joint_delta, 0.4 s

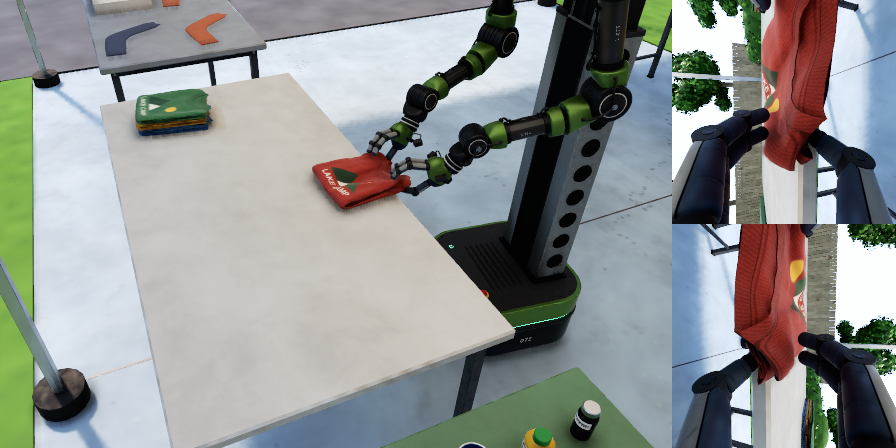R joints -24 -11 89 4 -42 -7, 525 -8 23, 85 46 -24, 21 12 97, 30, tips 0 -24 146, 12 24 147, -12 23 147. L joints -11 -20 96 0 -40 0, 504 135 24, 95 -19 -24, -24 5 -97, 30, tips 0 23 146, 12 -24 147, -12 -24 147. Torso joints 667. Base. Camera 996 1361 912, -19 -76 -62, -97 25 0

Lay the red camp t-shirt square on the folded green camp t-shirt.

R499502493498497502484t500509500i500492500m500492500 L499502494499496502485t500492500i500508500m500509500 B500500500
